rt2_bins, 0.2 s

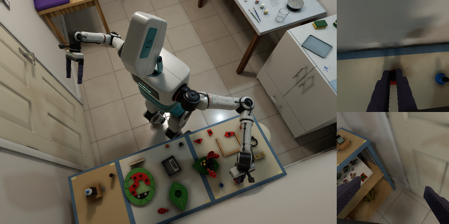R 368 -429 233, 68 34 -65, 12 -93 -36, 128. L 133 715 46, 14 32 -94, 91 -41 0, 13. Base. Camera 458 495 1339, -26 -28 -92, -67 74 -3

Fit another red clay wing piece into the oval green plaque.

0 128 128 128 128 128 128 0 134 122 156 128 128 147 255 128 128 128
